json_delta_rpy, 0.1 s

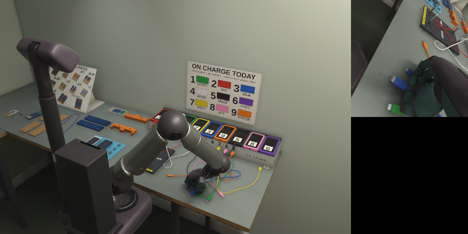R 334 -200 819, 0 0 -100, 16 99 0, 6, tips 18 32 107, 18 61 107, 6 43 74, -10 41 66, -22 39 59. Base. Camera -618 -636 1802, 76 43 -49, 49 -87 0

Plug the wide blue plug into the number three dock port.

{"arm": {"grip": 0.01, "thumb": {"thumb_x": -0.3, "thumb_y": 4.5, "thumb_z": 0.7}, "index": {"index_x": 0.1, "index_y": -4.2, "index_z": 0.4}}}
